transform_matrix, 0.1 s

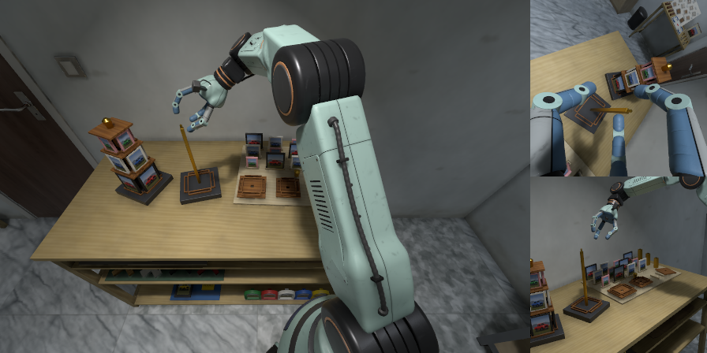R 644 36 397, 26 73 -64, 96 -15 23, 56, tips 0 -43 147, 28 16 147, -28 16 147. Base. Head -34 47. Camera 35 166 764, 56 -38 -73, -56 -83 0
matrix: -0.069 0.963 0.262 0.644 0.671 -0.150 0.727 0.036 0.739 0.226 -0.635 0.397; gripper: 0.056; thumb: 0.000 -0.043 0.147; index: 0.028 0.016 0.147; middle: -0.028 0.016 0.147
base: 0.000 0.000 0.000
head: -0.593 0.826

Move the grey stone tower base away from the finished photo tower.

matrix: 0.113 0.948 0.297 0.688 0.527 -0.310 0.791 0.039 0.843 0.067 -0.534 0.389; gripper: 0.045; thumb: 0.000 -0.031 0.147; index: 0.026 0.015 0.147; middle: -0.026 0.015 0.147
